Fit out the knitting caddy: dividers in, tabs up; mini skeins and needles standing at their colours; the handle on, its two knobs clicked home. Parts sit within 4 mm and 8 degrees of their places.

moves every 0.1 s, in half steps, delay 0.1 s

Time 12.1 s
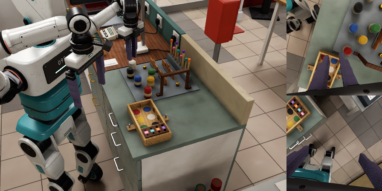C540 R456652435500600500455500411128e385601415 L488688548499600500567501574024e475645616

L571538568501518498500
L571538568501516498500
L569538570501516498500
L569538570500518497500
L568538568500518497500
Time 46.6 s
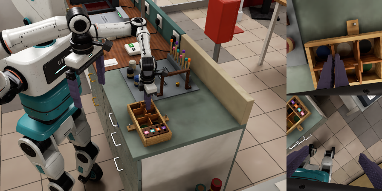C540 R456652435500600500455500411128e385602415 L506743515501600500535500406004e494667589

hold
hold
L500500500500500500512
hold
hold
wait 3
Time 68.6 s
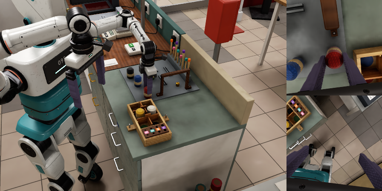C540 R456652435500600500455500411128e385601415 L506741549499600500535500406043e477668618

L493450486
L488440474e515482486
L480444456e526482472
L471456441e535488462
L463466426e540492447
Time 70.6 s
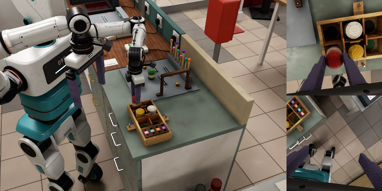C540 R456652435500600500455500411128e385601415 L491733518499600500535501406043e493666593

L500538500
L500518500
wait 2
L500500500500500500510
L500500500500500500506
hold
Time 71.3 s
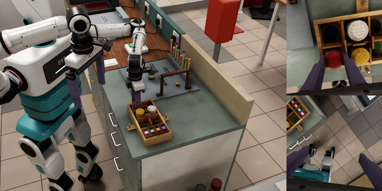C540 R456652435500600500455500411128e385601415 L491740518499600500535500406043e492670593

hold
hold
hold
L500498500
L500484500e500486506
L500468500
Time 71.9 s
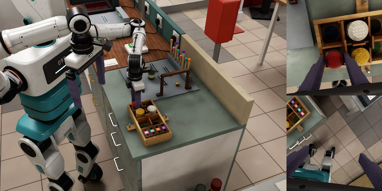C540 R456652435500600500455500411128e385601415 L491740518499600500535500406049e492670593

L500452506
L500444516500498500511
L500456540500496500500
L502476565500492500500
L503492586500488500500
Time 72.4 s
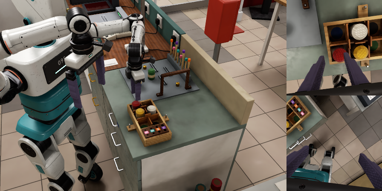C540 R456652435500600500455500411128e385601415 L491728524500600500537500407049e491665598

L504500600500486500500
L501504606502486501500
L501504606502486501500
L503504605502486501500
L503506605502488501500
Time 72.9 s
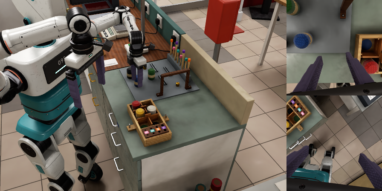C540 R456652435500600500455500411128e385601415 L492728552500600499549500413060e472664622

L502508596501488498500
L502510581501488498500
L500514558
L501518535502496501500
L501512517
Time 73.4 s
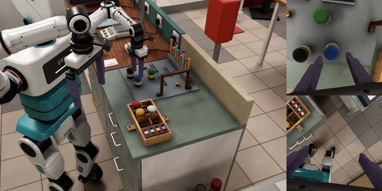C540 R456652435500600500455500411128e385601415 L492731574500600499557500418060e451663636

hold
hold
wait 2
L501528498
L501554498
L500546500
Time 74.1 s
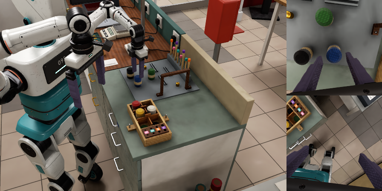C540 R456652435500600500455500411128e385601415 L492734575500600500557500418060e450662636

L500524500
L500510500
hold
hold
L500500500500500500478
hold
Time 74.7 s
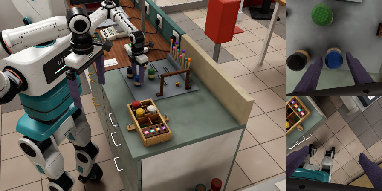C540 R456652435500600500455500411128e385601415 L493741575499600500557500418060e451663636

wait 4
L500500500500500500494
hold
hold
L498484499
L500470494500498500500
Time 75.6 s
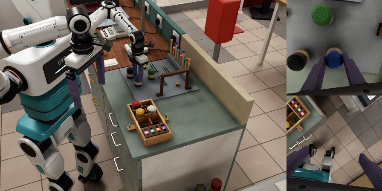C540 R456652435500600500455500411128e385601415 L493741575499600500557500418043e451663636

L507462477500492500500
L512460452500486500500
L518462426500480500500
L524468410500474500500
Re500500500 L525470403500472500500e594500433
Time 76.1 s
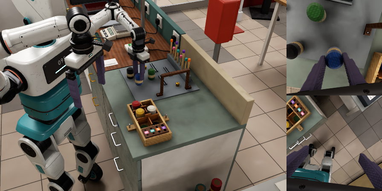C540 R456652435500600500455500411128e385601415 L495731565500600500565500424043e460664631

L525470400500470500500
L525470400500470500500
L523474402497472500500
L524478410498474499500
L521486420498476499500
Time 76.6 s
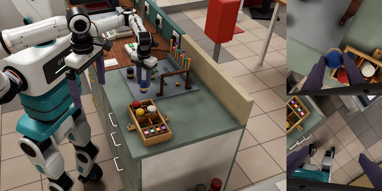C540 R456652435500600500455500411128e385601415 L502723538499600500584501445043e483663610

L515496439498482499500
L510504461498490499500e516496469
L504506483e506496487
L502502494500498500500e501496498
L500500500
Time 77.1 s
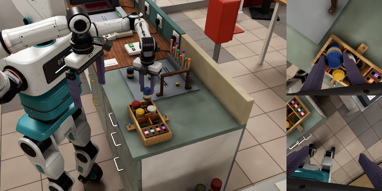C540 R456652435500600500455500411128e385601415 L505722523500600500590500457043e491662597

hold
L499504502
L499522502
L502542501500500497500
L502562501
